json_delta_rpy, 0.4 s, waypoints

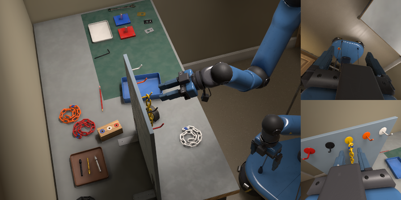R 679 -327 467, 72 -60 -35, -62 -78 7, 38. L 461 9 163, 0 0 -100, 0 -100 0, 94. Base. Camera 1322 465 1626, -38 -52 -76, -75 66 -7

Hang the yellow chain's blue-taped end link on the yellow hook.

{"right": {"position": {"x": -34.8, "y": 29.1, "z": 16.0}, "rotation": {"roll": -0.7, "pitch": 0.1, "yaw": -0.7}}, "left": {"position": {"x": -0.6, "y": 0.4, "z": 0.5}, "rotation": {"roll": 0.0, "pitch": -0.1, "yaw": 0.0}}, "base": {"forward": 0.0, "left": 0.1, "turn_left": 0.0}}
